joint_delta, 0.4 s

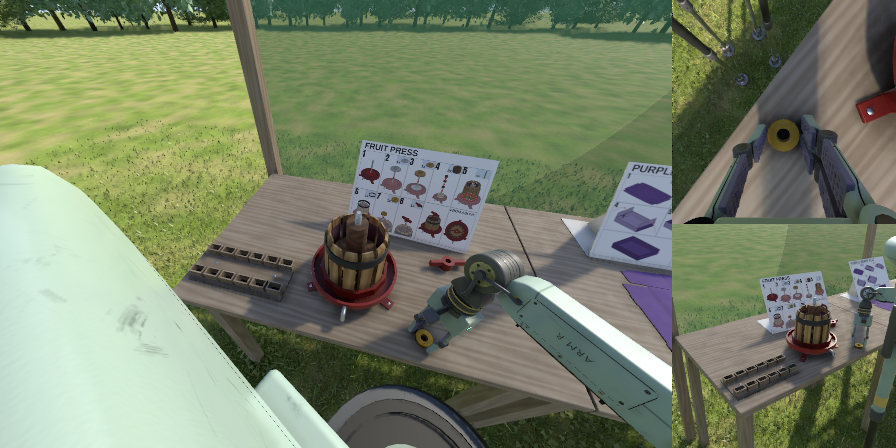R joints 71 92 -94 135 -76 85 -89, 512 8 784, -23 13 -97, 48 88 0, 43. Torso joints 618. Base. Camera 220 51 1352, 56 45 -69, 62 -78 0

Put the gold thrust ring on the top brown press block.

R499502505500505502502490
